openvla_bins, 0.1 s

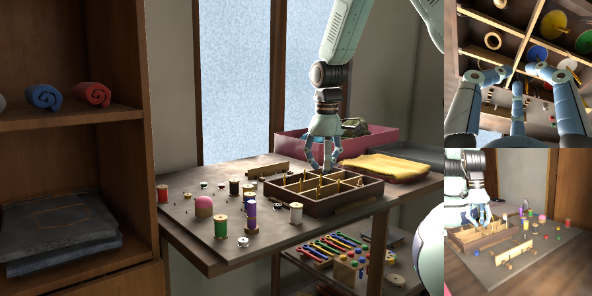R 283 50 993, 2 97 26, -91 13 -39, 25, tips 0 -18 146, 20 10 147, -19 10 147. Base. Camera 366, -2 -97 -23

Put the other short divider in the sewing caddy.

117 122 140 129 158 134 38 128 128 128 128 128 128 128 128 128 128 128 128
